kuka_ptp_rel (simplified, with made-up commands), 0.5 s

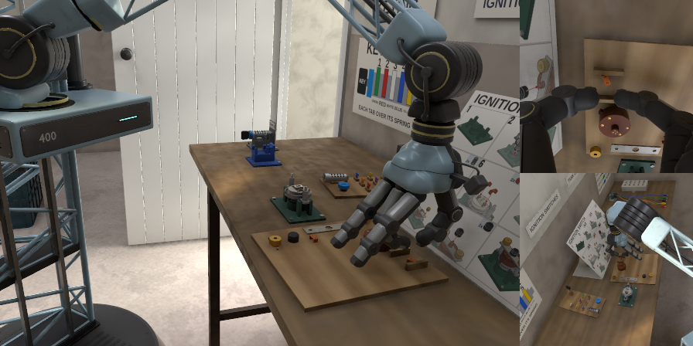R joints -33 56 -40 84 41 55 112, 818 117 42, -1 0 -100, -65 -76 1, 16, tips 0 -20 158, 30 124 157, 0 19 160, -30 122 159. Torso joints 468. Camera 887 -555 376, -44 83 -33, 88 48 3

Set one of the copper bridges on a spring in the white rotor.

PTP_REL {A1 0.52, A2 1.48, A3 0.90, A4 0.01, A5 0.83, A6 -1.44, A7 -0.05}
GRIP(15.5)
